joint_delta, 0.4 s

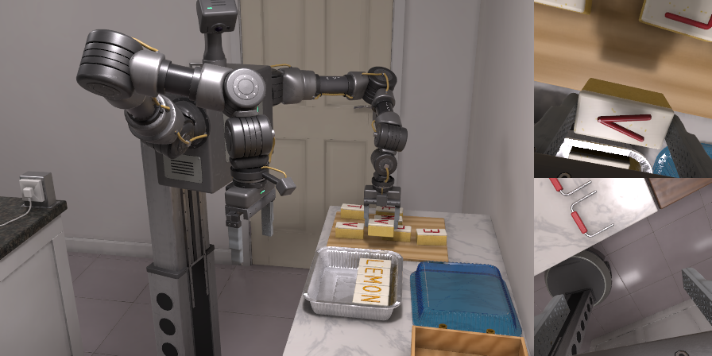R joints -21 128 20 114 -69 29 134, 412 -480 420, 0 0 -100, 0 -100 0, 110. L joints 87 47 -118 113 -62 -13 77, 427 330 114, 0 0 -100, 97 24 0, 80. Torso joints 915. Base. Camera 910 -1368 932, -43 83 -35, 89 45 -3

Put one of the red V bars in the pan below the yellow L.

R505501500499497504499500 L487372505608461441731499 T497 B500500500
